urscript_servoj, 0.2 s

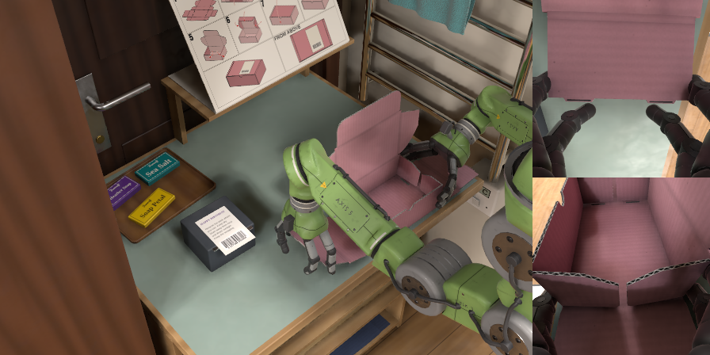R joints 20 2 53 20 101 -121 21, 518 -127 35, 5 89 -45, 100 -6 0, 126, tips 18 -80 139, 18 74 144, -18 74 144, -18 -72 146. L joints 1 -10 68 44 44 -129 45, 519 215 48, -1 4 -100, -100 0 1, 117, tips 18 67 146, 18 -66 146, -18 -35 148, -18 35 149. Torso joints 707. Base. Camera -138 783 1140, 57 -42 -71, -62 -78 -4
servoj([0.3472, 0.0340, 0.9321, 0.3548, 1.7692, -2.1133, 0.3711]) # right
rq_move(0) # right
set_thumb([0.018, -0.080, 0.139]) # right
set_index([0.018, 0.074, 0.144]) # right
set_middle([-0.018, 0.074, 0.144]) # right
set_ring([-0.018, -0.072, 0.146]) # right
servoj([0.0167, -0.1692, 1.1843, 0.7734, 0.7670, -2.2504, 0.7860]) # left
rq_move(19) # left
set_thumb([0.018, 0.067, 0.146]) # left
set_index([0.018, -0.066, 0.146]) # left
set_middle([-0.018, -0.035, 0.148]) # left
set_ring([-0.018, 0.035, 0.149]) # left
set_torso([0.707])
set_base([0.000, 0.000, 0.0000])

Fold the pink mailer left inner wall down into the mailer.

servoj([0.3261, -0.0013, 0.9661, 0.3891, 1.7123, -2.0919, 0.3824]) # right
rq_move(5) # right
set_thumb([0.018, -0.081, 0.139]) # right
set_index([0.018, 0.062, 0.148]) # right
set_middle([-0.018, 0.056, 0.148]) # right
set_ring([-0.018, -0.044, 0.151]) # right
servoj([0.0003, -0.1914, 1.2891, 0.7416, 0.8674, -2.3247, 0.8631]) # left
rq_move(46) # left
set_thumb([0.018, 0.058, 0.149]) # left
set_index([0.018, -0.052, 0.149]) # left
set_middle([-0.018, -0.052, 0.148]) # left
set_ring([-0.018, 0.052, 0.149]) # left
set_base([0.000, 0.000, 0.0001])
